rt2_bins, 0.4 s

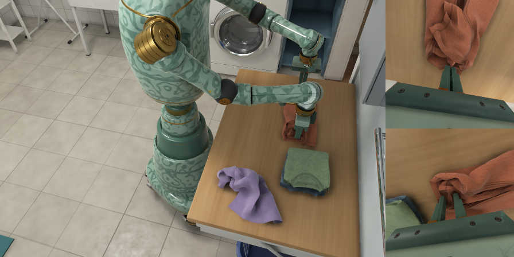R 535 -104 821, -1 1 -100, 1 100 1, 19. L 528 176 850, 1 -1 -100, -100 0 -1, 2. Base. Camera 438 -1022 1790, -24 64 -73, 96 28 -6

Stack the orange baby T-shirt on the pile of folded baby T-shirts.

0 128 123 129 128 128 128 189 128 128 128 128 128 128 255 128 128 128
